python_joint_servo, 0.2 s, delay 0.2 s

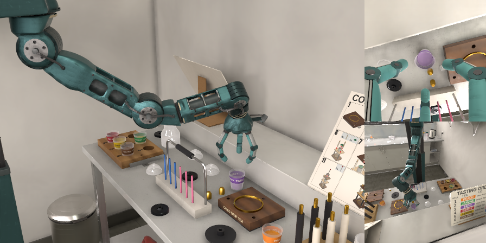R joints 24 48 56 37 -88 115, 620 -173 124, 0 0 -100, -71 -71 0, 71, tips 0 -44 152, 38 22 152, -38 22 152. Torso joints 693. Base. Camera -163 -1163 736, 47 81 -36, 86 -51 -3
arm.servo_j([0.427, 0.837, 0.979, 0.645, -1.540, 2.002])
arm.gripper.move(0.071)
arm.move_thumb(0.000, -0.044, 0.152)
arm.move_index(0.038, 0.022, 0.152)
arm.move_middle(-0.038, 0.022, 0.152)
torso.move(0.693)
base.move(0.000, 0.000, 0.000)

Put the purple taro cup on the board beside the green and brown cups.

arm.servo_j([0.427, 0.842, 1.003, 0.645, -1.563, 2.019])
torso.move(0.649)
